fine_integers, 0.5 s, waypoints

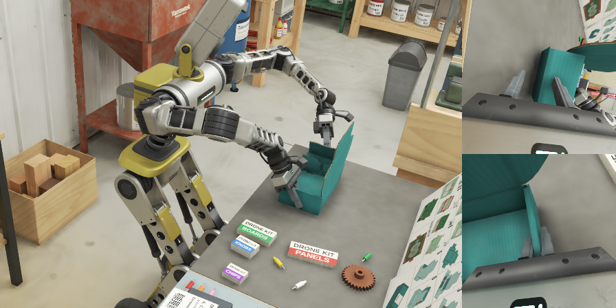R 502 -73 21, 58 0 -81, 1 -100 1, 9. L 495 206 62, 39 -67 -63, 2 -68 73, 55. Base. Camera 842 -1420 1020, -34 78 -53, 89 45 9
50176,-7297,2089,29895,134,9548,918,49493,20555,6214,22867,2183,4523,5498,0,0,0

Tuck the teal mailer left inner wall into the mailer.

50145,-7101,1596,29908,378,9698,646,50778,15518,7232,22675,2429,5386,5998,-7,5,-1
